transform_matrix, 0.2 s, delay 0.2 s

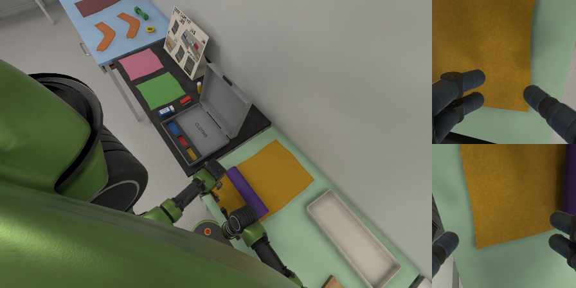R 210 -10 75, 27 -15 -95, 84 -45 31, 83, tips 0 -51 145, 12 49 147, -12 49 147. L 301 168 54, 21 -12 -97, -85 46 -24, 35, tips 0 27 146, 12 -25 147, -12 -25 147. Base. Camera 88 31 1005, 41 22 -88, 48 -88 0
right matrix: 0.473 0.838 0.273 0.210 0.881 -0.448 -0.150 -0.010 -0.004 0.311 -0.950 0.075; gripper: 0.083; thumb: 0.000 -0.051 0.145; index: 0.012 0.049 0.147; middle: -0.012 0.049 0.147
left matrix: -0.476 -0.854 0.209 0.301 -0.879 0.462 -0.116 0.168 0.002 -0.239 -0.971 0.054; gripper: 0.035; thumb: 0.000 0.027 0.146; index: 0.012 -0.025 0.147; middle: -0.012 -0.025 0.147
base: 0.000 0.000 0.000

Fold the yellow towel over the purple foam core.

right matrix: 0.475 0.867 0.150 0.212 0.880 -0.467 -0.086 -0.011 -0.004 0.173 -0.985 0.046; gripper: 0.056; thumb: 0.000 -0.036 0.145; index: 0.012 0.035 0.147; middle: -0.012 0.035 0.147
left matrix: -0.476 -0.873 0.108 0.304 -0.879 0.472 -0.059 0.166 0.001 -0.123 -0.992 0.034; index: 0.012 -0.026 0.147; middle: -0.012 -0.026 0.147
